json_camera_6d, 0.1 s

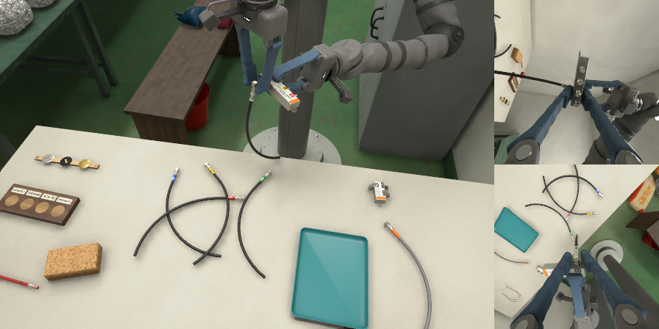R 19 -165 714, 0 64 77, -64 -58 49, 18. L 54 -171 737, -75 34 -57, 27 -62 -73, 16. Camera 753, -4 -62 -78
{"right": {"position": [0.019, -0.165, 0.714], "rotation": [-0.764, 0.495, -0.413, -0.645, -0.585, 0.492], "gripper": 0.018}, "left": {"position": [0.054, -0.171, 0.737], "rotation": [0.605, 0.703, -0.375, 0.269, -0.623, -0.734], "gripper": 0.016}}

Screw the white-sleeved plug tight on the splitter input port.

{"right": {"position": [0.020, -0.165, 0.714], "rotation": [-0.763, 0.494, -0.416, -0.646, -0.584, 0.492], "gripper": 0.018}, "left": {"position": [0.054, -0.168, 0.739], "rotation": [0.527, 0.826, -0.198, 0.407, -0.450, -0.795], "gripper": 0.000}}
